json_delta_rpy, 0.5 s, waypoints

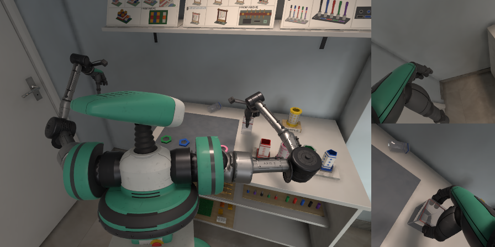R 503 -457 127, 1 0 -100, 94 -34 1, 48, tips 15 14 124, 24 77 125, 6 77 125, -10 42 56, -22 41 51. L 669 327 287, 0 0 -100, -100 0 0, 96, tips 15 12 123, 21 -106 124, 4 -106 125, -13 -107 122, -28 -104 102. Base. Camera -386 -146 784, 81 2 -59, -1 -100 -5

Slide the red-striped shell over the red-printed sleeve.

{"right": {"position": {"x": -107.2, "y": -38.7, "z": 77.3}, "rotation": {"roll": -0.1, "pitch": 0.7, "yaw": 0.5}, "grip": 0.34, "thumb": {"thumb_x": 0.9, "thumb_y": 22.9, "thumb_z": -4.0}, "index": {"index_x": -1.0, "index_y": -11.6, "index_z": -1.9}, "middle": {"middle_x": -0.9, "middle_y": -11.5, "middle_z": -2.9}, "ring": {"ring_x": -0.1, "ring_y": 0.2, "ring_z": -0.4}, "little": {"little_x": 0.3, "little_y": 0.0, "little_z": 0.1}}, "left": {"position": {"x": 0.4, "y": 0.2, "z": -0.4}}}
